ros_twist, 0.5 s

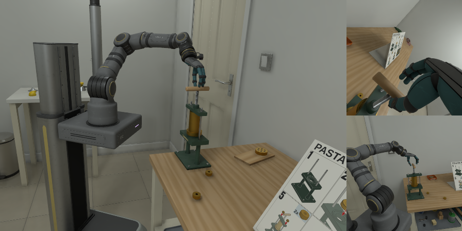R 483 21 335, 14 -18 -97, 56 -80 23, 40, tips 13 13 105, 20 65 105, 6 65 106. Base. Camera 649 -935 503, -25 92 -30, 96 28 5

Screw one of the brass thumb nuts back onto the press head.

twist: {linear: {x: 0.000, y: 0.000, z: 0.028}, angular: {x: 0.00, y: 0.00, z: 0.00}}
gripper: {position: 0.044}
thumb: {thumb_x: 0.000, thumb_y: 0.000, thumb_z: 0.000}
index: {index_x: 0.000, index_y: 0.000, index_z: 0.000}
middle: {middle_x: 0.000, middle_y: 0.000, middle_z: 0.000}
cmd_vel: {linear: {x: 0.000, y: 0.000}, angular: {z: 0.000}}
